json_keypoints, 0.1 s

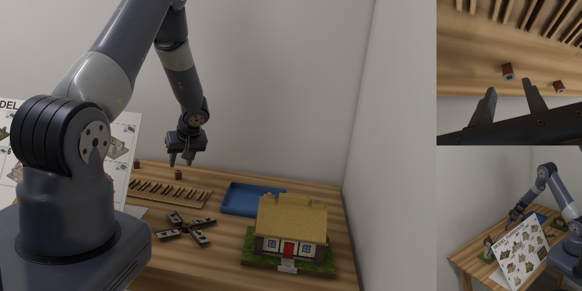R 610 46 882, 41 34 -85, -63 77 0, 42. Base. Camera -396 -392 1305, 90 29 -32, 32 -94 6
{"arm": {"points": [560.5, 5.2, 983.6, 629.4, 21.4, 881.8, 589.7, 69.7, 881.9]}, "base": [0.0, 0.0, 0.000]}

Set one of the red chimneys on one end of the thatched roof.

{"arm": {"points": [564.5, 12.2, 958.7, 633.6, 28.2, 857.0, 594.1, 76.6, 857.0]}, "base": [0.1, 0.2, 0.000]}
